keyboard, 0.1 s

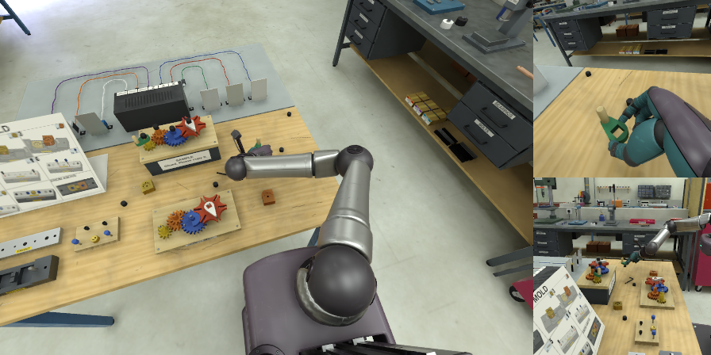R -35 759 613, -22 71 67, 95 0 32, 17, tips 15 24 124, 15 68 125, 6 44 65, -10 40 58, -21 40 52. Base. Camera 837, 0 85 53, 100 0 0

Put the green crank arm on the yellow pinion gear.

> a8 r8 s9 q4 x15
